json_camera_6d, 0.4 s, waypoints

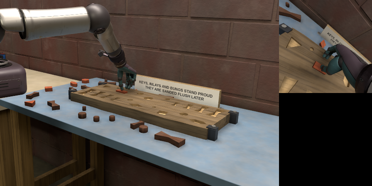R -74 -30 1529, -4 96 27, 60 -19 78, 29, tips 14 25 124, 23 69 125, 7 69 125, -10 40 66, -22 39 60. Base. Camera 444, 3 -96 -27
{"arm": {"position": [-0.074, -0.030, 1.529], "rotation": [-0.798, -0.194, 0.571, 0.602, -0.188, 0.776], "gripper": 0.029, "thumb": [0.014, 0.025, 0.124], "index": [0.023, 0.069, 0.125], "middle": [0.007, 0.069, 0.125], "ring": [-0.010, 0.040, 0.066], "little": [-0.022, 0.039, 0.060]}, "base": [0.000, 0.000, 0.000]}

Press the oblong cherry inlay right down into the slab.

{"arm": {"position": [-0.079, -0.033, 1.517], "rotation": [-0.792, -0.186, 0.582, 0.610, -0.203, 0.766], "gripper": 0.017, "thumb": [0.016, 0.036, 0.122], "index": [0.023, 0.063, 0.124], "middle": [0.006, 0.063, 0.124], "ring": [-0.010, 0.040, 0.064], "little": [-0.021, 0.039, 0.058]}, "base": [0.000, 0.000, 0.000]}
